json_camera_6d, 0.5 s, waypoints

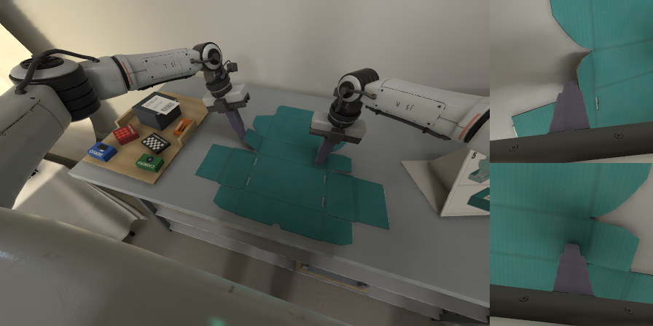R 243 -8 607, 0 61 79, 95 25 -19, 0. L -7 -95 640, 34 66 67, 89 0 -46, 0. Base. Head 17 52. Camera 488, 0 -62 -79
{"right": {"position": [0.243, -0.008, 0.607], "rotation": [0.309, -0.749, 0.586, 0.951, 0.246, -0.187], "gripper": 0.000}, "left": {"position": [-0.007, -0.095, 0.640], "rotation": [0.308, -0.750, 0.586, 0.888, 0.005, -0.461], "gripper": 0.000}, "base": [0.000, 0.000, 0.000], "head": [0.298, 0.908]}

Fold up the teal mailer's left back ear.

{"right": {"position": [0.243, -0.004, 0.613], "rotation": [0.309, -0.748, 0.587, 0.951, 0.247, -0.186], "gripper": 0.000}, "left": {"position": [0.069, -0.082, 0.633], "rotation": [0.310, -0.750, 0.584, 0.942, 0.160, -0.295], "gripper": 0.000}, "base": [0.000, 0.000, 0.000], "head": [0.296, 0.907]}
